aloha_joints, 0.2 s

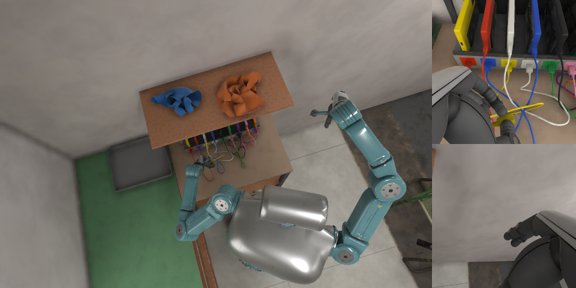R joints 136 6 -80 61 -90 102 -125, 473 -23 654, 0 0 -100, 100 0 0, 96, tips 15 -12 123, 21 106 124, 4 106 125. L joints -43 22 45 134 50 -74 68, 235 423 132, 29 -57 -77, -40 -80 45, 2, tips 18 -35 106, 18 -58 108, 7 -45 63. Torso joints 406. Base. Camera -89 114 1653, 27 21 -94, 39 -92 -9
[-0.749, 0.388, 0.785, 2.335, 0.867, -1.297, 1.180, 0.02, 0.018, -0.035, 0.106, 0.018, -0.058, 0.108, 0.007, -0.045, 0.063, 2.377, 0.110, -1.396, 1.067, -1.571, 1.783, -2.177, 1.00, 0.015, -0.012, 0.123, 0.021, 0.106, 0.124, 0.004, 0.106, 0.125, 0.406, 0.000, 0.000, 0.000]

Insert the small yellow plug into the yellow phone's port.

[-0.709, 0.419, 0.881, 2.214, 1.008, -1.410, 1.311, 0.00, 0.018, -0.038, 0.104, 0.019, -0.054, 0.106, 0.007, -0.044, 0.064, 2.377, 0.109, -1.396, 1.066, -1.571, 1.783, -2.177, 1.00, 0.015, -0.012, 0.123, 0.021, 0.106, 0.124, 0.004, 0.106, 0.125, 0.406, 0.000, 0.000, 0.000]
